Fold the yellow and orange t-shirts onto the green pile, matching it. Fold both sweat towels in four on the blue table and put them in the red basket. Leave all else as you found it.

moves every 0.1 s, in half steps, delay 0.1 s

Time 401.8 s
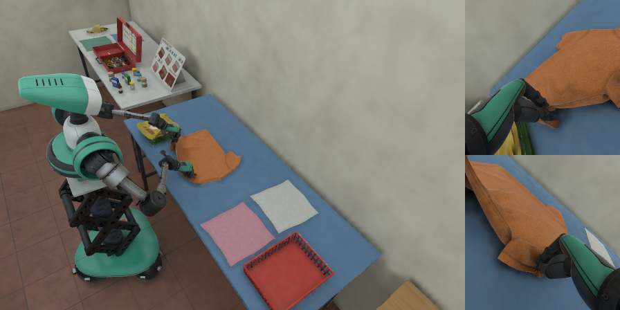C544 R455842553511599506585488551000t513540625i522548625m503551625r487547621l473549609e428782453 L431819602503600502412503453000t514458625i521448626m505449626r487453622l472452609e327780618

R502482499499500502500
R502476501499500502500
R502472501
R502472501499500502500
R504472501499498502500
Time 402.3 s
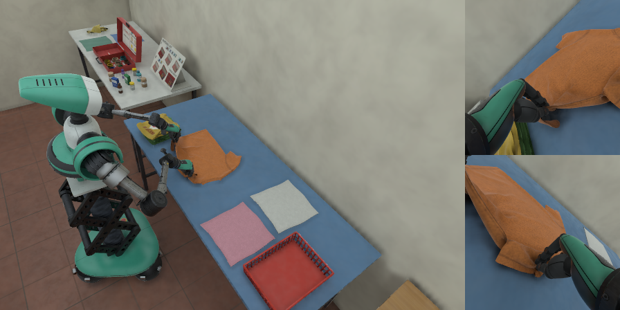C544 R456837553509599506585489551000t514540625i522548625m507552626r487547621l473549609e429780452 L432819602503600502412503453000t514458625i521448626m505449626r487453622l472452609e327780618

R504472501499498504500
R506472502
R510474503498498501500
R510476503498498501500
R510478503
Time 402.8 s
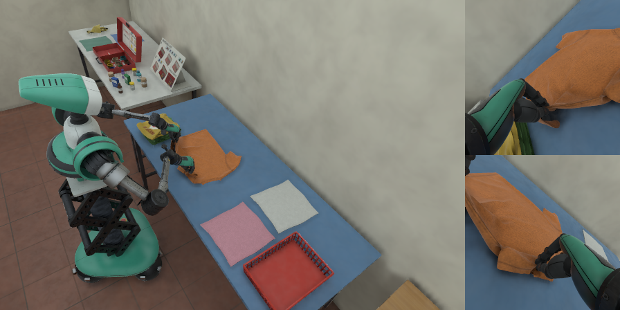C544 R457830554507600505585492552000t514540625i522548625m507552626r487547621l473549609e431777453 L432819602503600502412503453000t514458625i521448626m505449626r487453622l472452609e327780618

R510478503499500502500
R509480504499500502500
R505488503
hold
hold
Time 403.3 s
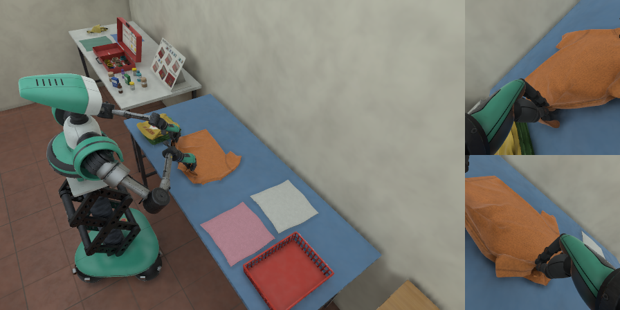C544 R459826554506600504585493553000t514540625i522548625m507552626r487547621l473549609e432776453 L432819602503600502412503453000t514458625i521448626m505449626r487453622l472452609e327780618

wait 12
R502496499500498500500 L506504500
R503494497500496500500 L515510500500502500500
R503492497500494500500 L519516499500504500500
R502492499 L519516499501504498500
R503490497500494500500 L519518499501504498500
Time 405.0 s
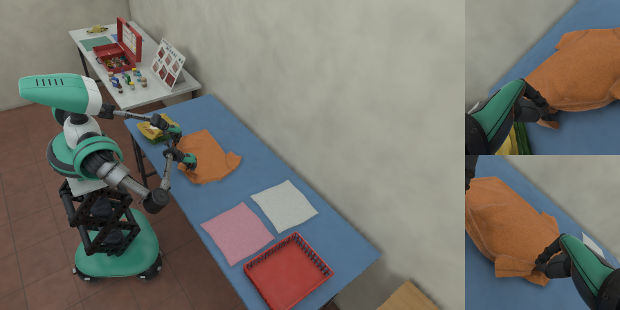C544 R460825554506600504583493555000t514540625i522548625m507552626r487547621l473549609e433775452 L434821602503600501411503454000t514458625i521448626m505449626r487453622l472452609e330781617

R503490497500494500500 L519520499
R503490497498494499500 L521520497500504500500
R503492497498494501500 L522522495500506500500
R501492496499494502500 L524522496500506500500
R501492496499494502500 L524524496500506500500
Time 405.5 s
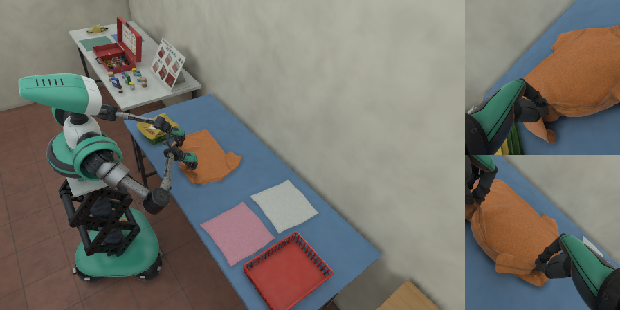C544 R460823553505600503580494559000t514540625i522548625m507552626r487547621l473549609e434773451 L440827602503600501409503458000t514458625i521448626m505449626r487453622l472452609e334782615

R501492496499494502500 L524524496501506498500
R503492495499494502500 L522524495501506498500
R503494495500494500500 L520524495500506500500
R503494497500494500500 L518522494500506500500
R503494497500494500500 L516522496501506498500
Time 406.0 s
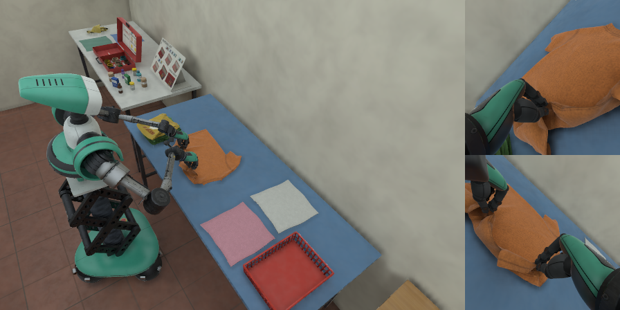C544 R461821552504600503577495563000t514540625i522548625m507552626r487547621l473549609e434772449 L446833601503600501407503463000t514458625i521448626m505449626r487453622l472452609e338783612

R503494497500494500500 L513520497501506498500
R501494496500494500500 L511520497500506500500
R501494498500496500500 L509516496500504500500
L507510498
hold
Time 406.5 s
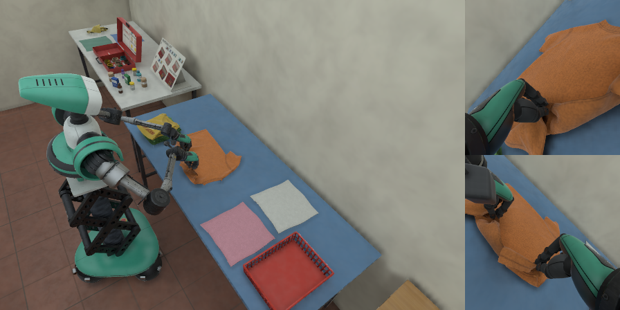C544 R462820551504600503574495567000t514540625i522548625m507552626r487547621l473549609e434770448 L449838600503600501406504467000t514458625i521448626m505449626r487453622l472452609e340784610

hold
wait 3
Lt506459476l500499500
Lt504471485i498514493m499505496r500494501l499494501
Lt502497496i499496499m499491499r500487501l498485501
Lt501516499i500484500m499482500r500479500l500479500
